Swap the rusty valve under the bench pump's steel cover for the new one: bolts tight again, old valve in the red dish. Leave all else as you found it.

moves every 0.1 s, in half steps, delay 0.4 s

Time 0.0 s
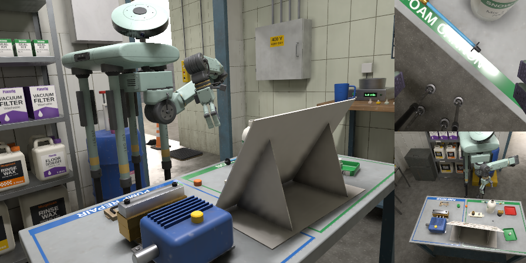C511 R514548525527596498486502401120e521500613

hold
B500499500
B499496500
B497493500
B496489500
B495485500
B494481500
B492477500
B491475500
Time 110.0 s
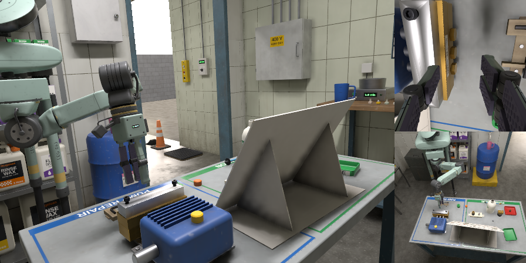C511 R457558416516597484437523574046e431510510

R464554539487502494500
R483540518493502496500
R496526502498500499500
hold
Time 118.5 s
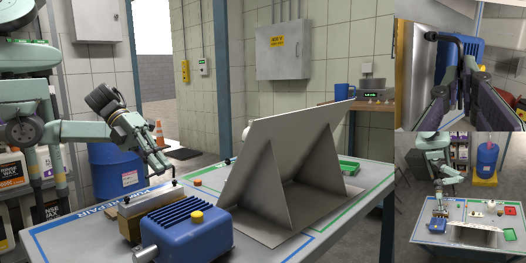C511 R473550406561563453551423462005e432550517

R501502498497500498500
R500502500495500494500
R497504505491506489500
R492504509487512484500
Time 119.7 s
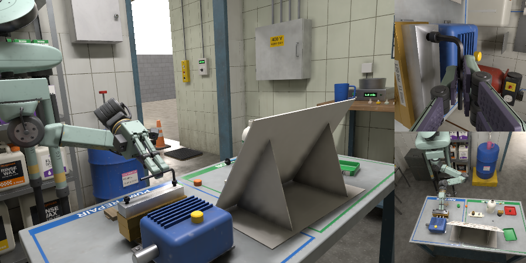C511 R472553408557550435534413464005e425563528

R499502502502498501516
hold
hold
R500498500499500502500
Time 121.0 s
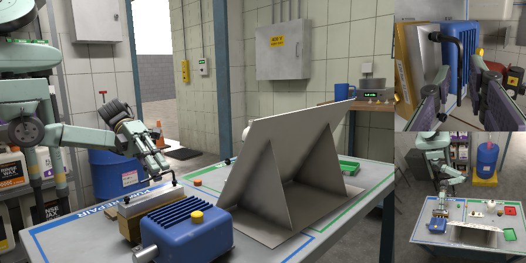C511 R471553409555550433533414462022e424563530

R498472482562528501500
R500472478564532502500
R516480470562534506500
R533492459559536509478
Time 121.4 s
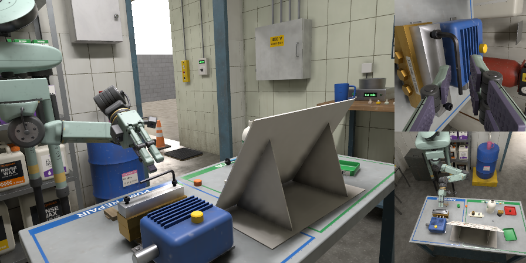C511 R468548412551560439529421446022e427550530

R548504451555536511500
R551516450548534511500
R539536464533526508500
R522556481517514504500
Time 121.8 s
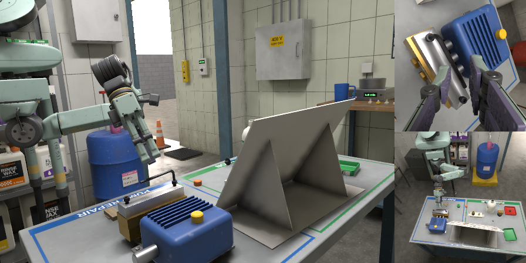C511 R468543408541581458516448416022e433525514

R509558497506504499500
R502546501501500498500
R485526504
R467510509
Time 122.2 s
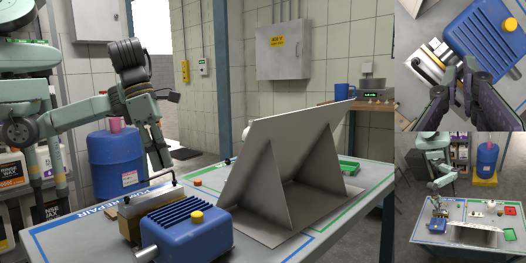C511 R477546398524596484494485401002e435516489

R455500516
R453500526
R452502545e498510552
R458502566e496512567
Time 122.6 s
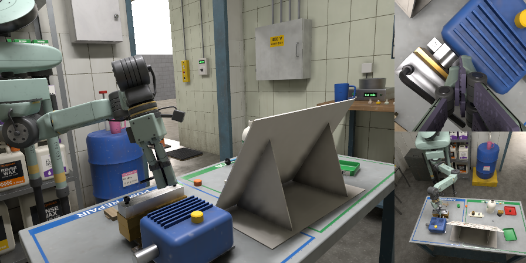C511 R477556398524596486493488401000e436520489

R475500590e490514585
R501500605
R538500604
R571502587
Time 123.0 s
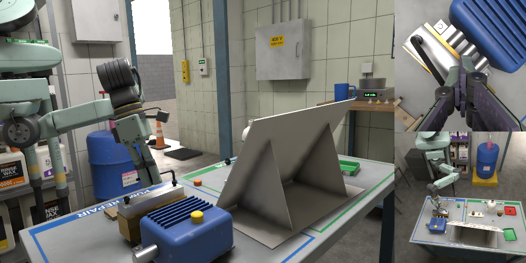C511 R469556402525596486493487401000e436521497

R599500550
R609500511
R605500467
R588500431
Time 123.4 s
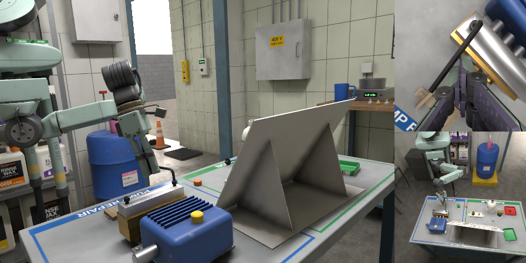C511 R466556420525596486492487401000e433523515

R555498402
R518498389
R473498390
R438500402
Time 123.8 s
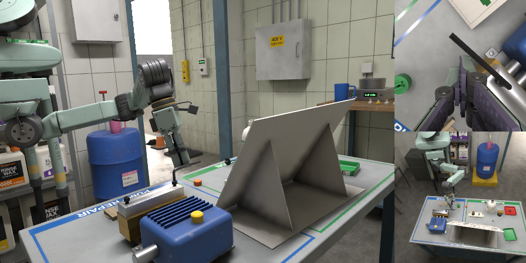C511 R488556427523596486493487401000e434524512

R406500436e501504481
R392500475
R391500522
R407500558
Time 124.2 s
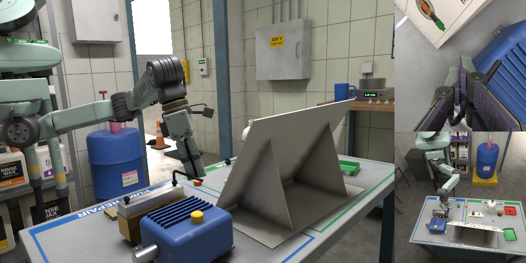C511 R493556407523596486493488401000e436521491

R437502593
R473502607
R517502611
R553500596
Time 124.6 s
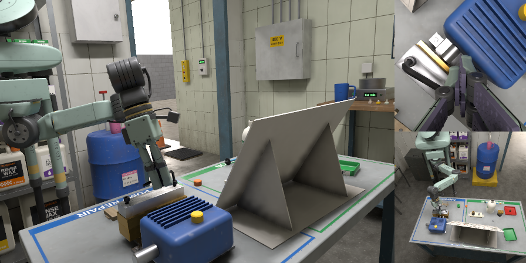C511 R473556400525596486492488401000e436522493

R587500571
R605500535
R610500490
R600500452
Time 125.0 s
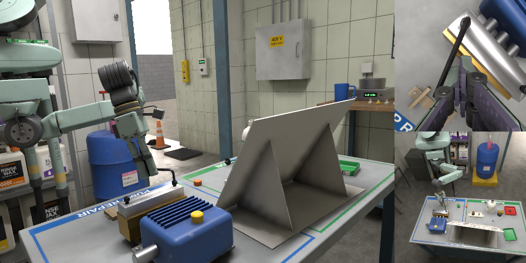C511 R465556417525596485493487401000e433523513

R572498416
R540498394
R494500387
R457500396e503500425
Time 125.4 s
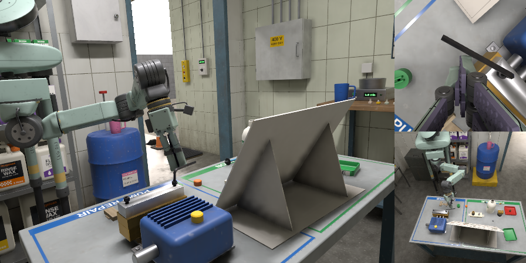C511 R485556428523596485493487401000e433524514

R420498422
R399500453
R396500492
R408500522
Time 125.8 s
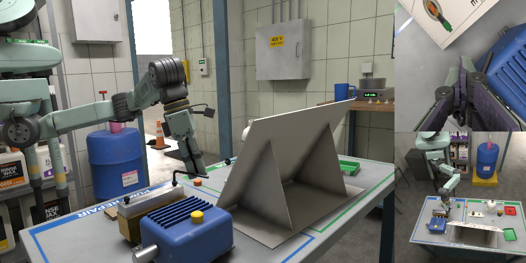C511 R494556409523596486493488401000e436522493

R429500541
R452502549
R470502547
R481502538
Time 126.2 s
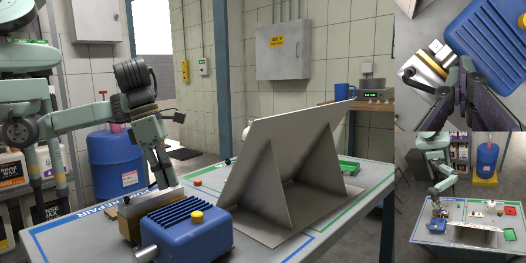C511 R476556398525596486493488401000e436522490

R491500520
hold
hold
hold
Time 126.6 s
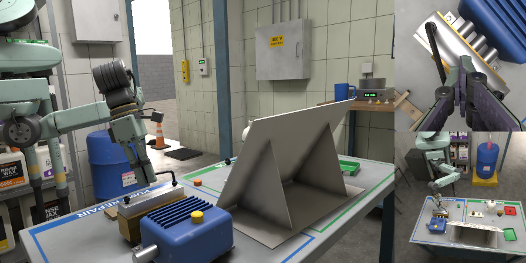C511 R465556406525596486493487401000e435523502

R499500512
R499500523
R501500542
R507500553
